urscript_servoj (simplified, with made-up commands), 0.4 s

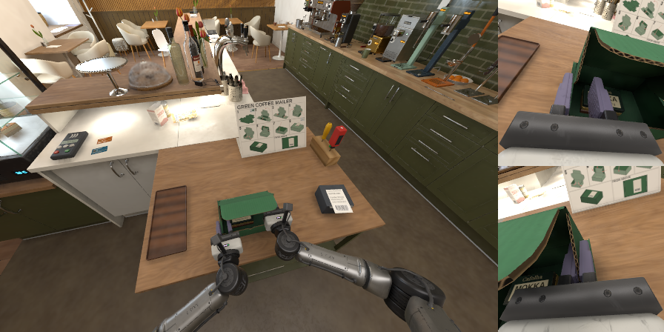R joints 36 35 -71 108 -38 -59 90, 563 -120 1020, 99 12 -12, 12 -99 -3, 2. L joints 13 15 -54 113 -56 -74 71, 481 68 1026, 97 18 -13, 19 -98 3, 26. Torso joints 472. Base. Head -4 49. Camera 238 -6 1619, 66 -5 -75, -7 -100 0
right: servoj([0.6295, 0.6165, -1.2388, 1.8799, -0.6647, -1.0268, 1.5741])
right: rq_move(249)
left: servoj([0.2304, 0.2585, -0.9443, 1.9769, -0.9801, -1.2880, 1.2322])
left: rq_move(184)
set_torso([0.472])
set_base([0.000, 0.000, 0.0000])
set_head([-0.0737, 0.8483])

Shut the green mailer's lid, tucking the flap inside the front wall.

right: servoj([0.6292, 0.6160, -1.2389, 1.8789, -0.6627, -1.0276, 1.5743])
right: rq_move(254)
left: servoj([0.2551, 0.3793, -0.9326, 2.1697, -0.6905, -1.3160, 0.9571])
left: rq_move(103)
set_base([0.000, 0.000, 0.0003])
